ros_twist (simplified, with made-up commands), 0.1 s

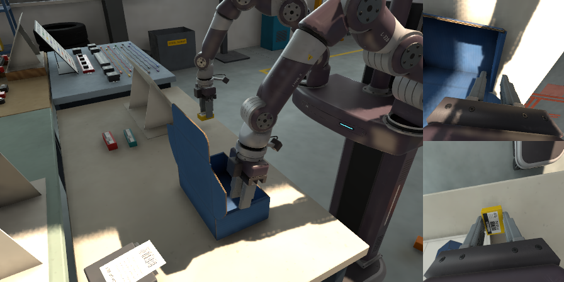R 354 -456 866, 0 0 -100, -3 100 0, 41. L 536 105 908, 18 -1 -98, 2 100 -1, 32. Base. Camera 834 568 1404, -37 -77 -52, -89 46 -3

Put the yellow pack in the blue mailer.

right_twist: {linear: {x: 0.006, y: 0.004, z: 0.043}, angular: {x: 0.00, y: 0.00, z: 0.00}}
right_gripper: {position: 0.033}
left_twist: {linear: {x: 0.000, y: 0.000, z: 0.000}, angular: {x: 0.00, y: 0.00, z: 0.00}}
left_gripper: {position: 0.032}
cmd_vel: {linear: {x: 0.000, y: 0.000}, angular: {z: 0.00}}
